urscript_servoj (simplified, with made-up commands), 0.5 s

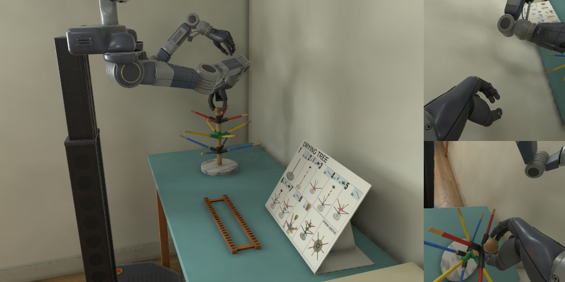R joints -23 81 -65 26 101 -91 -88, 465 189 304, 0 0 -100, -71 71 0, 37, tips 15 20 125, 23 73 125, 6 73 125, -10 40 66, -21 39 59. L joints 66 78 -39 80 86 -81 -61, 565 409 534, 56 16 -81, -53 82 -20, 18, tips 15 -30 124, 24 -64 126, 6 -64 125, -10 -40 66, -21 -39 60. Torso joints 690. Base. Camera 158 -1484 718, 15 94 -32, 99 -17 -3
right: servoj([-0.4025, 1.4099, -1.1386, 0.4513, 1.7565, -1.5830, -1.5275])
right: rq_move(156)
right: set_thumb([0.015, 0.020, 0.125])
right: set_index([0.023, 0.073, 0.125])
right: set_middle([0.006, 0.073, 0.125])
right: set_ring([-0.010, 0.040, 0.066])
right: set_little([-0.021, 0.039, 0.059])
left: servoj([1.1441, 1.3564, -0.6859, 1.3925, 1.4980, -1.4190, -1.0567])
left: rq_move(206)
left: set_thumb([0.015, -0.030, 0.124])
left: set_index([0.024, -0.064, 0.126])
left: set_middle([0.006, -0.064, 0.125])
left: set_ring([-0.010, -0.040, 0.066])
left: set_little([-0.021, -0.039, 0.060])
set_torso([0.690])
set_base([0.000, 0.000, 0.0000])

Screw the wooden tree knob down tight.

right: servoj([-0.3950, 1.4057, -1.1382, 0.4637, 1.7548, -1.5765, -1.5123])
right: rq_move(221)
right: set_thumb([0.015, 0.028, 0.125])
right: set_index([0.023, 0.066, 0.125])
right: set_middle([0.006, 0.066, 0.125])
left: servoj([1.1442, 1.3563, -0.6858, 1.3916, 1.4982, -1.4190, -1.0572])
left: rq_move(205)
left: set_index([0.024, -0.065, 0.126])
left: set_ring([-0.010, -0.040, 0.065])
set_base([0.000, 0.000, 0.0002])
